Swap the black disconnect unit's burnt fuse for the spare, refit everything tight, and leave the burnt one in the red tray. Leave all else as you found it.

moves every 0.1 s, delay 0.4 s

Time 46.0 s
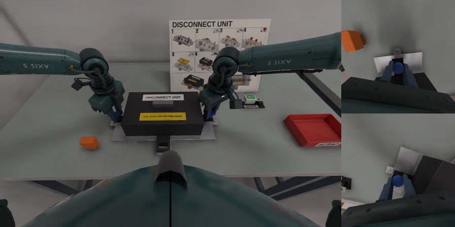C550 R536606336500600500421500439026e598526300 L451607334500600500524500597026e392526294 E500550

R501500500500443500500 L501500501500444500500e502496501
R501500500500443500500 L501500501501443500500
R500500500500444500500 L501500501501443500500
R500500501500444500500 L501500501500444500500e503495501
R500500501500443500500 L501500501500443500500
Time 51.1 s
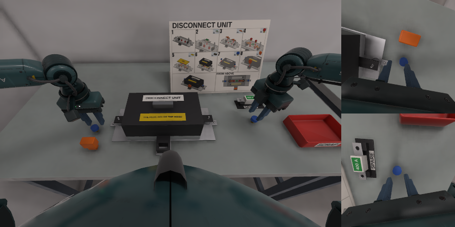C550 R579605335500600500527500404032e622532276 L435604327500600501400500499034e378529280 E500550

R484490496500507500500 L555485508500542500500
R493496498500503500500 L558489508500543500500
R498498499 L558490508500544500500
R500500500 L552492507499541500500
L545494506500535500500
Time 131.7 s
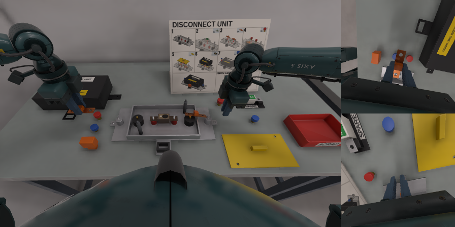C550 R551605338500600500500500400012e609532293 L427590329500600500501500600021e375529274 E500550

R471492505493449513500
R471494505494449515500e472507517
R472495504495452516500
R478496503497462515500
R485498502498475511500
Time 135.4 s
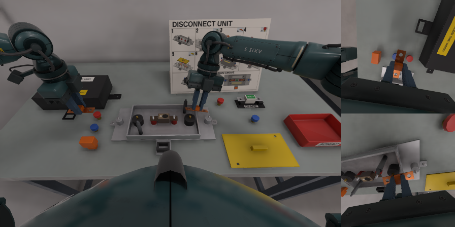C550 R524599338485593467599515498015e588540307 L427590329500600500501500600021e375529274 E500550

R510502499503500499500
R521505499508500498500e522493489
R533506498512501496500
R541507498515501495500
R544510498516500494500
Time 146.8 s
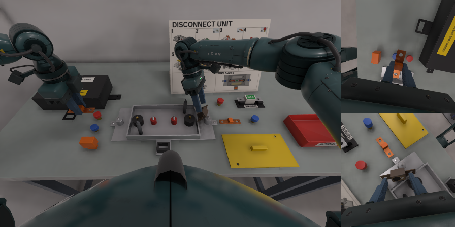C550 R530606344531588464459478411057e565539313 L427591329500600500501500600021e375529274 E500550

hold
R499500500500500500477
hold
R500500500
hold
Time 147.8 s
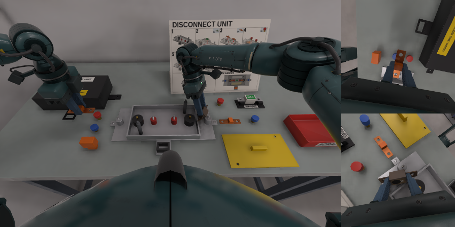C550 R532609343531588464459479411043e567540313 L427591329500600500501500600021e375529274 E500550

R500483500
R500478500
R500479500
R500484500e500486499
R500491500
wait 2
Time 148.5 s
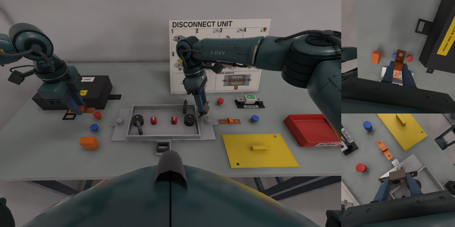C550 R531602343531588464459479411043e568537312 L427591329500600500501500600021e375529274 E500550

hold
R509498498503503500500
R520497496506506500500
R534495493510509500500
R544493491513512500500
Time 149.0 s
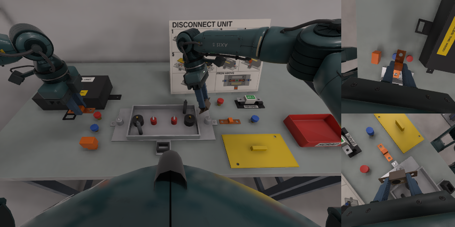C550 R531598343531588464459479411043e568533312 L427591329500600500501500600021e375529274 E500550

R552492489516515500500
R554492488516516501500
R555493488516516502500
R556495489516516503500e555496451
R556497489516517504500
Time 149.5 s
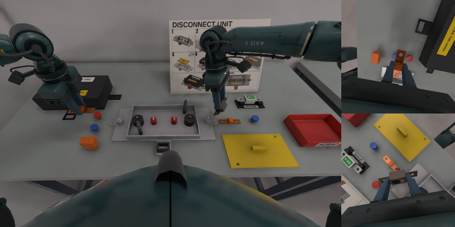C550 R548596340526593476445494417043e586528307 L427591329500600500501500600021e375529274 E500550

R556498489516517505500
R556499488515517506500
R555501489514517506500
R556502489515517507500
R556502489515517508500
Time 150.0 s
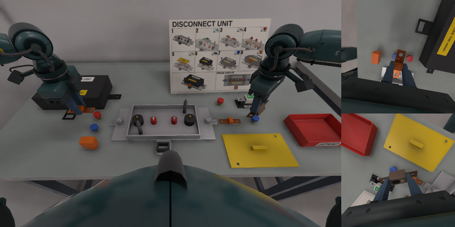C550 R579593333517599500421514440043e617526282 L427590329500600500501500600021e375529274 E500550

R556504489514517509500
R555506489513516510500
R551506490512515510500
R545505491510513509500e497514464
R533504493508510506500e496513476
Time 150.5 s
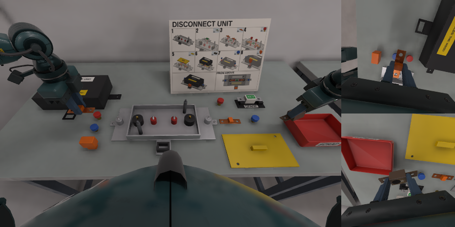C550 R610594327507597524405514473043e633536247 L427590329500600500501500600021e375529274 E500550

R520503496505506504500e498506486
R510501499e499501494
hold
R500498501501500500500
hold
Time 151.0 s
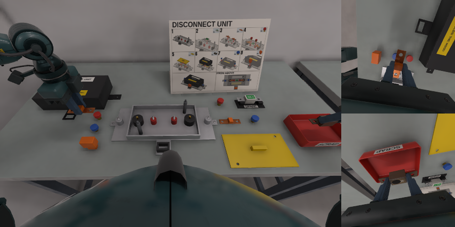C550 R633597321500591542400501498043e633546224 L427591329500600500501500600021e375529274 E500550

hold
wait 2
R501508501
R502517502
R502523501
R500524500
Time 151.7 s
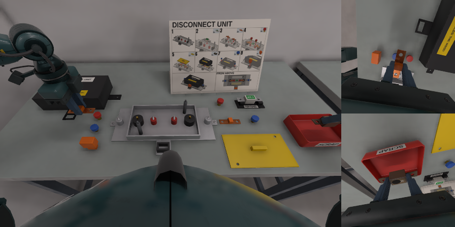C550 R635597321500590543400500499043e633546223 L427591329500600500501500600021e375529274 E500550

R500520500
R500515500
R500510500
R500506500
R499503500
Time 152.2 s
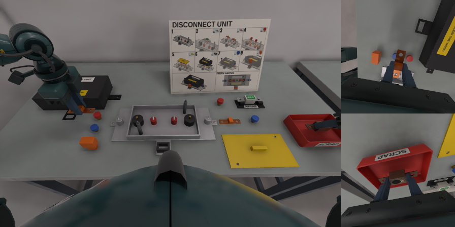C550 R635608322500590543400500498043e633545225 L427591329500600500501500600021e375529274 E500550

R499502500500500500510
hold
hold
hold
hold
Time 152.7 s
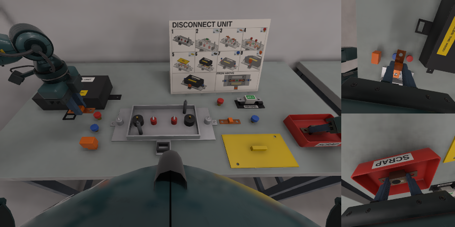C550 R635612322500590543400501498043e633544225 L427591329500600500501500600021e375529274 E500550

hold
R500500499
R500494496
R501486494
R501479495e498506491
R500477497
R500479498
R500485499
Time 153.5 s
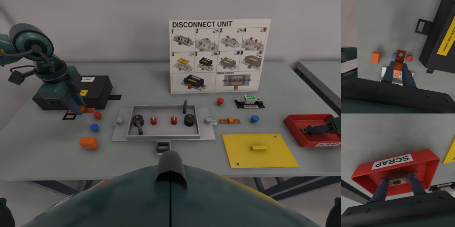C550 R635611321500590543400500498053e633544224 L427591329500600500501500600021e375529274 E500550

R500492500
hold
hold
hold
R493498506498495498491
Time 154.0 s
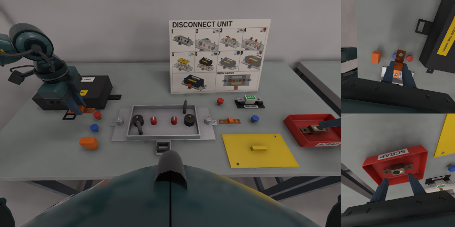C550 R635600319500590543400500498053e632546221 L427591329500600500501500600021e375529274 E500550

R486497513496488495500
R477495521494480491500
R468494527492473489500
R462495532491468488500
R459496536490464488500
R458500537489462490500
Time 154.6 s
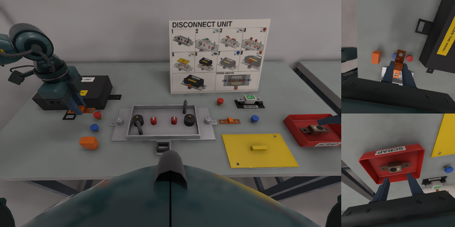C550 R632599322499592540401504490044e633544225 L427591329500600500501500600021e375529274 E500550

R457502537489461491500e479479567
R458506536489462493500
R460507536490463495500
R463510532491466497500
R467510528493470498500
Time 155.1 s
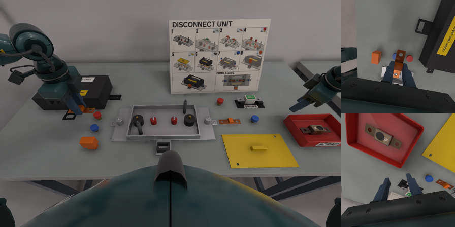C550 R612597340500597522428515432044e631535256 L427591329500600500501500600021e375529274 E500550

R476508520495478499500
R486505512497487500500
R493502506499493500500
R498501502
hold
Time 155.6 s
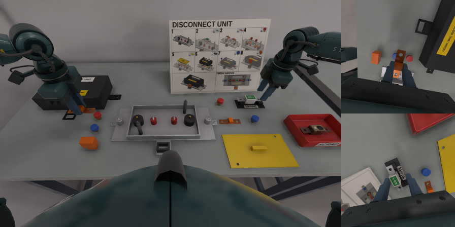C550 R589602360500600502491502400044e611531290 L427591329500600500501500600021e375529274 E500550

R501500500
hold
hold
hold
R501509501
R502518502500501501500
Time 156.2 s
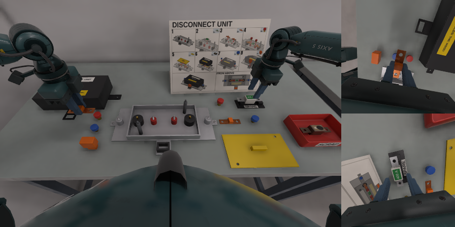C550 R587603362500600500500500400044e609532292 L427591329500600500501500600021e375529274 E500550

R501523502
R500521501
R500514500
R500507500
R500503500
hold
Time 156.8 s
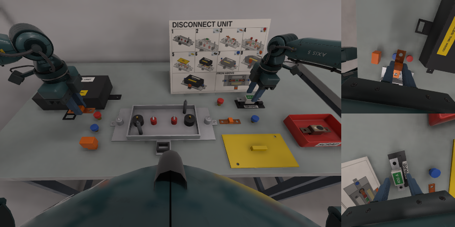C550 R587611363499600500499500400044e608536293 L427591329500600500501500600021e375529274 E500550

R500500500500500500474
hold
hold
hold
hold
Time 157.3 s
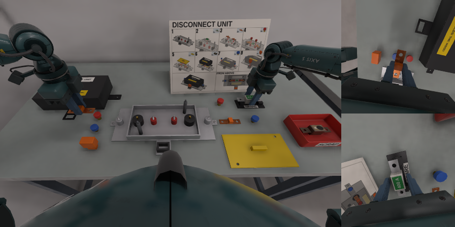C550 R588614363499600500499500400044e608537294 L427591329500600500501500600021e375529274 E500550

hold
R500499500
R500494500
R500488500
R500487500
R500488500
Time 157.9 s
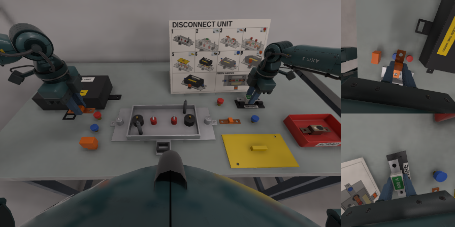C550 R587614363499600500499500400027e608537294 L427591329500600500501500600021e375529274 E500550

hold
R500498500
hold
hold
R489497496
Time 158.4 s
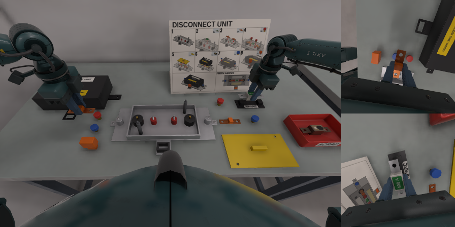C550 R587608363499600500499500400027e609535293 L427591329500600500501500600021e375529274 E500550

R477493493e498492501
R463489489e496488502
R451486485e493489505
R446485483e489488508
R443485482
R442484482500499500500
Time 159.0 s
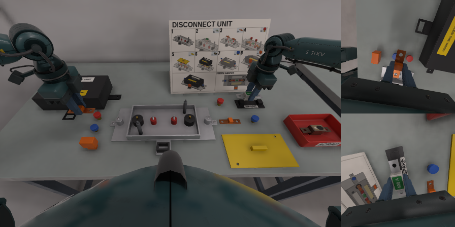C550 R583607361499600500499500400027e608533293 L427590329500600500501500600021e375529274 E500550

R443485482
R443485483
R442485482
R443486482e466488515
R443490482e463488514
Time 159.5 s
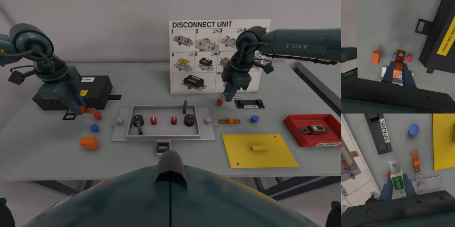C550 R553600353500600501500501400027e602527298 L427591329500600500501500600021e375529274 E500550

R444501483
R446513484
R450521485
R455524486
R468520490
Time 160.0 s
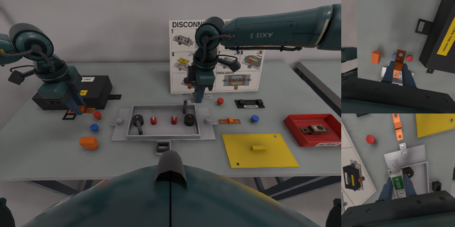C550 R518592342500600500500500400027e580521307 L427591329500600500501500600021e375529274 E500550

R481514495
R492507498
hold
hold
hold
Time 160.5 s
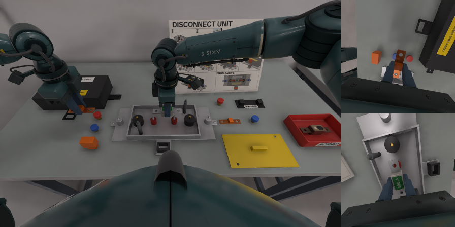C550 R495603335499600500500500400027e563527312 L427591329500600500501500600021e375529274 E500550

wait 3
R500503500
R499508500
R499510500
R500510500
R500509500
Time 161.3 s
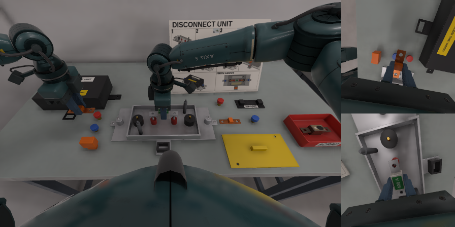C550 R494604335499600500500500400027e563528312 L427591329500600500501500600021e375529274 E500550

R500509500
R500507500
R500505500
hold
hold
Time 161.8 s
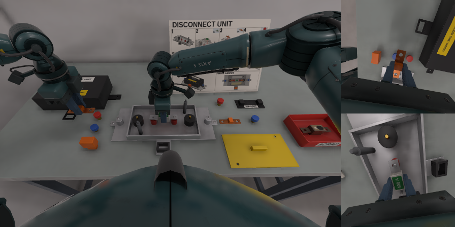C550 R493610335499600500500500400027e562531313 L427591329500600500501500600021e375529274 E500550

hold
R500502500500500500517
hold
hold
hold
hold
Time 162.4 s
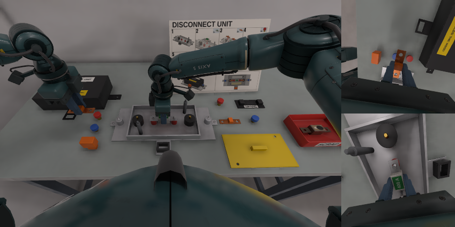C550 R493611335499600500500500400027e562532313 L427591329500600500501500600021e375529274 E500550

hold
R500494500
R500486500
R506480500500500500492
R515480500
R528482500 L505500501
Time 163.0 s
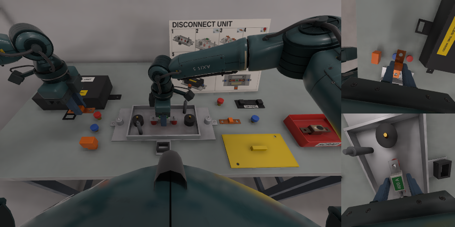C550 R493612335499600500500500400044e562532313 L427591329500600500501500600021e375529274 E500550

R542486501e538486491 L514500502
R551492502499500499500 L526500503
R555498501 L538501504
R556503501 L547503506
R555507502 L551506507
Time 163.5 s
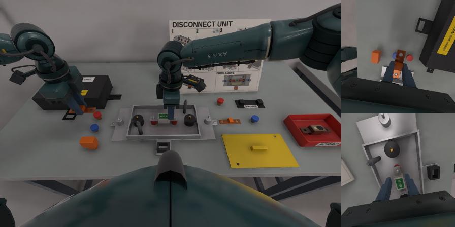C550 R502602335499600501500501400036e569526311 L428591329500600500500500600021e375529275 E500550

R556510502 L553511506e534497535
R555512501 L552514506e538500534
R551512501 L548516506e538503530
R546512502 L543517505501499500500
R537511501 L534514504
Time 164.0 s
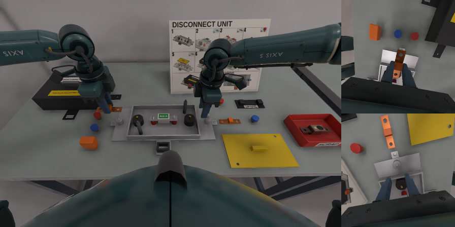C550 R536603336499600500500500400036e598525300 L454594331500600499501501600021e391527293 E500550

R525508500 L523509503500500500500
R514504500 L512505502
R505502501 L504502501
hold
R500500500
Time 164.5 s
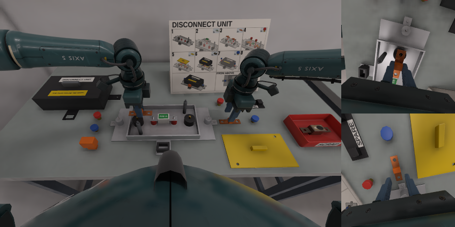C550 R557609336499600500500500400036e610529290 L475601334499600500500500600021e406529304 E500550

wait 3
L500500500
hold
hold
R500507501e498499502 L500504500
R500514501501501500500 L500508499
R500516500 L500509499
R500514499 L500509500
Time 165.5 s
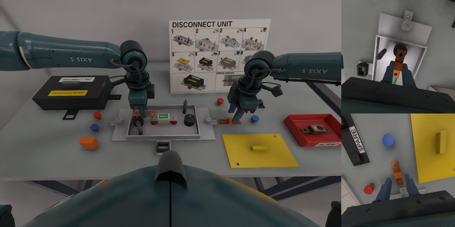C550 R560610336500600500500500400036e612530289 L477602334499600499500501600021e409530306 E500550

R500509500 L500509500
R500505500500500501476 L500509500
R500503500 L500507500
R500501500 L500505500
hold
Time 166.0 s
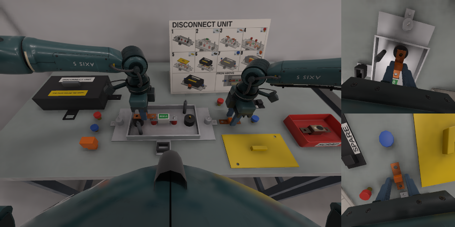C550 R560616336500600500499500400036e611532290 L477606334499600499500501600021e409532307 E500550

hold
hold
R500499500
R500494500
R500488500
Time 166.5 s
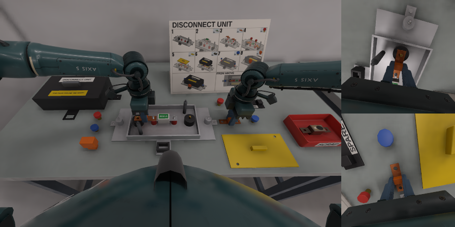C550 R560617337499600501499501400021e611532290 L477609334500600500500500600021e409533307 E500550

R500487500
R500489500
R500494500
R500498501
hold
hold
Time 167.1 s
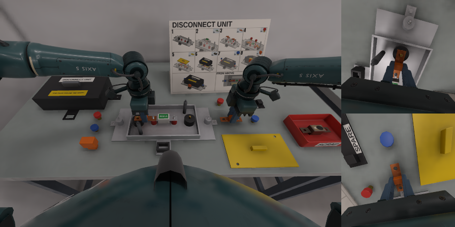C550 R560612336499600501499501400021e612530289 L477609334500600500500500600021e409533307 E500550

R500500500
hold
L499502500500500500515
hold
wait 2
L500494500
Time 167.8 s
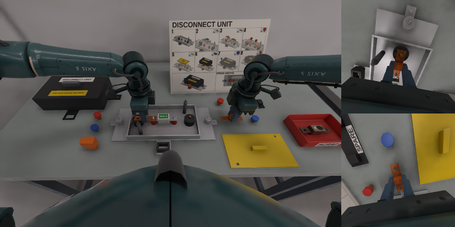C550 R560612337499600500499500400021e612530289 L477609334500600500500500600021e409533307 E500550

L500486500500499500500
R496497500 L493482501500492500500
R490492500 L482485502500482500500
R479485499 L470489504500470500503
R468479498 L460493505500460500500
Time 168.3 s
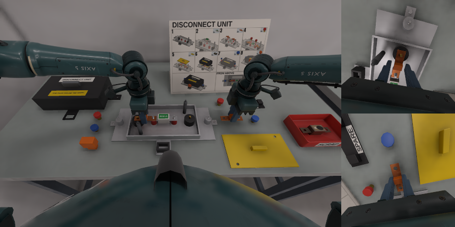C550 R560612336499600500499500400021e612530289 L477606334500600500499500600036e409532306 E500550

R459480498e475487519 L454496506500454500500e470495479
R452488498e468489523 L452500506500453500500e472496478
R448495498 L452503507500452500500
R447499498499499500500 L453506507500452500500
R448500498 L455508506500454501500
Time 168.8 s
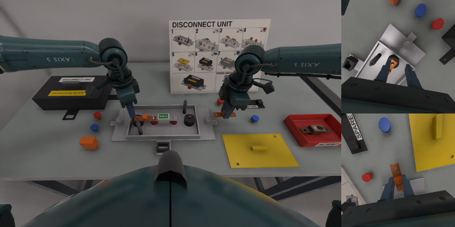C550 R546604336499600500499500400021e605526295 L459601336500600500442500582039e396529298 E500550

R453500498 L459510505500459501500
R463500498 L467509504500467500500
R475500499 L478506503500477500500
R486500500 L488503502500487501500
hold
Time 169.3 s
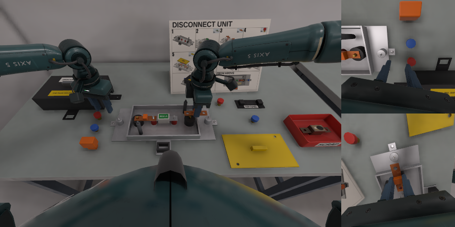C550 R518602335500600499500499400021e584525307 L434604340500600500400500508039e384531287 E500550

hold
L500500500
R500500500
hold
hold
